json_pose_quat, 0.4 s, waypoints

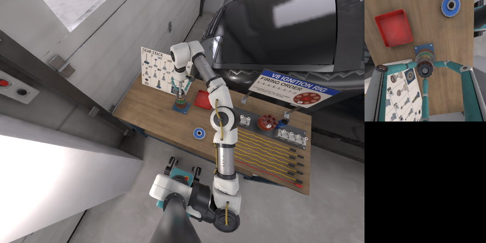R 621 202 225, 0 0 -100, -74 67 0, 53, tips 0 -33 199, 29 16 199, -28 16 199. Camera 167 19 926, 33 13 -93, 35 -94 0
{"arm": {"position": [0.621, 0.202, 0.225], "rotation": [0.000, 0.407, -0.913, 0.002], "gripper": 0.053, "thumb": [0.000, -0.033, 0.199], "index": [0.029, 0.016, 0.199], "middle": [-0.028, 0.016, 0.199]}}

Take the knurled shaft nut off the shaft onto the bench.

{"arm": {"position": [0.622, 0.203, 0.225], "rotation": [-0.001, -0.093, -0.996, 0.003], "gripper": 0.050, "thumb": [0.000, -0.030, 0.199], "index": [0.026, 0.015, 0.199], "middle": [-0.025, 0.015, 0.199]}}
